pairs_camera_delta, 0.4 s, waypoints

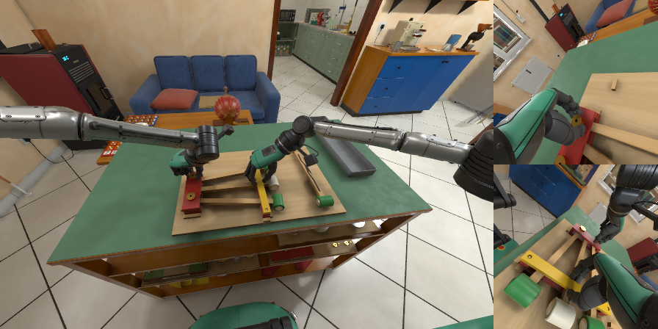R 44 53 556, -8 71 70, -99 5 -16, 18, tips 15 30 124, 24 63 125, 6 63 125, -10 43 56, -22 42 51. L -179 34 552, -6 69 72, 84 42 -34, 18, tips 16 -30 124, 23 -62 125, 6 -64 125, -10 -40 61, -21 -40 55. Base. Head -8 37. Camera 485, 2 -71 -71

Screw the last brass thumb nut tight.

R: position x=+0 y=+1 z=+1 grip=-15 thumb thumb_x=+2 thumb_y=+9 thumb_z=-2 index index_x=-1 index_y=-5 index_z=-1 middle middle_x=+0 middle_y=-4 middle_z=-1 ring ring_x=+0 ring_y=+0 ring_z=+0 little little_x=+1 little_y=-1 little_z=+1 | L: position x=+0 y=+1 z=-1 rotation rx=-1.1 ry=+36.9 rz=+36.7 grip=-15 thumb thumb_x=+0 thumb_y=-15 thumb_z=-4 index index_x=-1 index_y=+7 index_z=-2 middle middle_x=+0 middle_y=+8 middle_z=-3 ring ring_x=+0 ring_y=-1 ring_z=-3 little little_x=+0 little_y=+0 little_z=-2 | base forward=+0 left=+0 turn_left=+0.0
